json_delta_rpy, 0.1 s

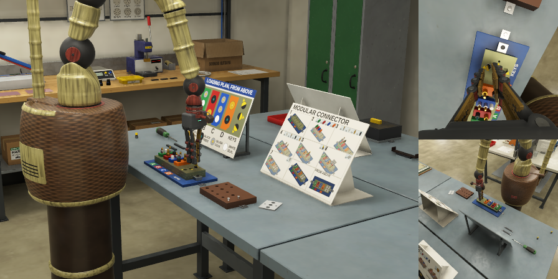R 318 -324 78, 0 0 -100, -100 -5 0, 18. Base. Camera -1179 -1857 725, 69 67 -26, 70 -72 0

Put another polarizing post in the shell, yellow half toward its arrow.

{"arm": {"position": {"x": 1.2, "y": 9.8, "z": 13.5}, "rotation": {"roll": 0.0, "pitch": 0.0, "yaw": -2.3}, "grip": 0.19}}
